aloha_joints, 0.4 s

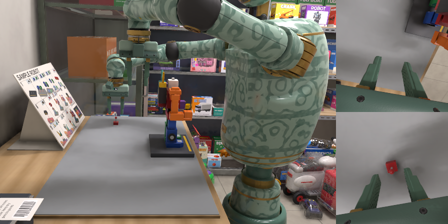R joints 89 39 -97 71 -119 93 -86, 570 -287 70, 0 0 -100, 100 1 0, 42. L joints 116 29 -97 98 -108 110 -56, 462 109 271, 0 1 -100, -100 -2 0, 38. Torso joints 355. Base. Camera 435 1020 416, -7 -97 -25, -100 6 5
[2.028, 0.500, -1.696, 1.712, -1.884, 1.923, -0.975, 0.34, 1.561, 0.677, -1.692, 1.241, -2.077, 1.625, -1.499, 0.38, 0.355, 0.000, 0.000, 0.000]

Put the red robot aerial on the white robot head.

[2.028, 0.499, -1.696, 1.711, -1.884, 1.923, -0.975, 0.34, 1.547, 0.672, -1.690, 1.232, -2.079, 1.608, -1.498, 0.38, 0.355, 0.000, 0.000, 0.000]
